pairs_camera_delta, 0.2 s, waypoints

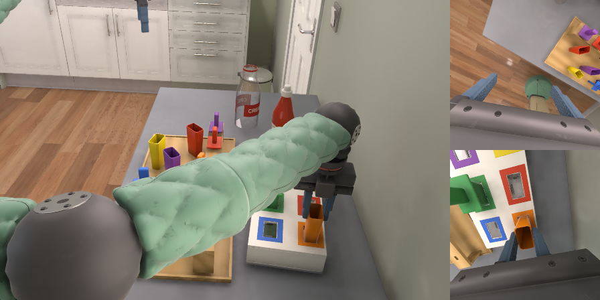R 188 130 836, -4 83 56, 99 10 -8, 30. L -242 -379 1190, -4 83 56, 25 55 -80, 110. Camera 690, 4 -83 -56

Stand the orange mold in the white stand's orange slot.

R: position x=+0 y=+20 z=+14 rotation rx=-0.3 ry=+0.2 rz=+0.1 grip=-2 | L: position x=+0 y=+0 z=+0 rotation rx=+0.0 ry=-0.1 rz=+0.1
